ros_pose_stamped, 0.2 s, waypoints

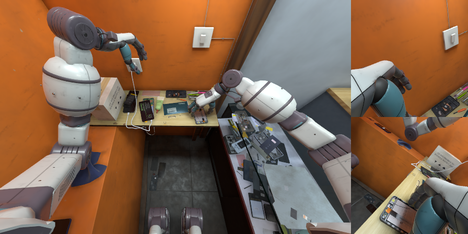R 629 -149 782, 0 1 -100, -13 99 1, 82, tips 21 7 153, 30 109 155, 6 110 155. L 719 170 1044, 14 -30 -94, -96 19 -20, 66, tips 21 -15 153, 30 -101 155, 6 -101 154. Camera 213 1 1358, 55 1 -83, 1 -100 0
right_pose: {position: {x: 0.6289, y: -0.1487, z: 0.7820}, orientation: {x: 0.065, y: -0.998, z: -0.005, w: 0.000}}
right_gripper: {position: 0.0820}
right_thumb: {thumb_x: 0.0214, thumb_y: 0.0068, thumb_z: 0.1535}
right_index: {index_x: 0.0297, index_y: 0.1088, index_z: 0.1546}
right_middle: {middle_x: 0.0059, middle_y: 0.1095, middle_z: 0.1545}
left_pose: {position: {x: 0.7193, y: 0.1704, z: 1.0444}, orientation: {x: 0.617, y: -0.769, z: 0.162, w: 0.041}}
left_gripper: {position: 0.0662}
left_thumb: {thumb_x: 0.0214, thumb_y: -0.0145, thumb_z: 0.1532}
left_index: {index_x: 0.0298, index_y: -0.1007, index_z: 0.1547}
left_middle: {middle_x: 0.0060, middle_y: -0.1015, middle_z: 0.1543}

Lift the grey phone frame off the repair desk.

right_pose: {position: {x: 0.6290, y: -0.1487, z: 0.7795}, orientation: {x: 0.065, y: -0.998, z: -0.005, w: 0.000}}
right_gripper: {position: 0.0821}
right_thumb: {thumb_x: 0.0217, thumb_y: 0.0071, thumb_z: 0.1534}
right_index: {index_x: 0.0297, index_y: 0.1086, index_z: 0.1547}
left_pose: {position: {x: 0.7193, y: 0.1705, z: 1.0443}, orientation: {x: 0.617, y: -0.769, z: 0.162, w: 0.041}}
left_gripper: {position: 0.0655}
left_thumb: {thumb_x: 0.0216, thumb_y: -0.0147, thumb_z: 0.1530}
left_index: {index_x: 0.0298, index_y: -0.1006, index_z: 0.1547}
left_middle: {middle_x: 0.0060, middle_y: -0.1012, middle_z: 0.1541}
